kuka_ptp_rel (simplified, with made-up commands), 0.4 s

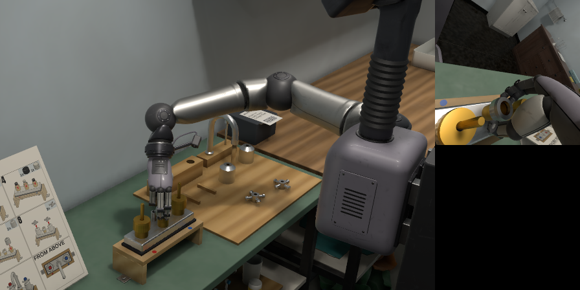R joints 93 22 79 78 -50 -70 -77, 467 54 128, 0 -1 -100, -55 84 -1, 36, tips 12 14 105, 20 64 106, 5 63 106, -8 34 55. Torso joints 770. Base. Camera -210 1127 928, 41 -79 -45, -87 -49 7

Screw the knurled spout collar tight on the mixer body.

PTP_REL {A1 -0.22, A2 -2.56, A3 0.40, A4 -3.81, A5 0.31, A6 -4.89, A7 -5.32}
GRIP(15.9)
SET_thumb({thumb_x 0.1, thumb_y 3.7, thumb_z 0.1})
SET_index({index_x 0.0, index_y -4.9, index_z -0.4})
SET_middle({middle_x 0.0, middle_y -2.6, middle_z -0.4})
SET_torso({t1 -1.8})
